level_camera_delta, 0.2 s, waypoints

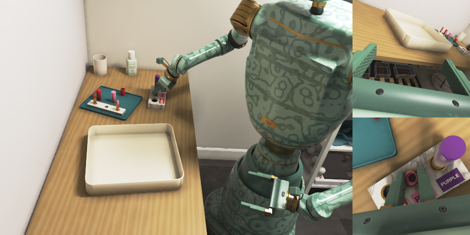R -22 854 1361, -49 84 22, 39 -1 92, 21. L 306 805 729, -94 7 33, 32 -19 93, 110. Camera 904, 5 59 80, 100 -9 0

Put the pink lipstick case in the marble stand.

R500503499500499499498 L499501500500499500500
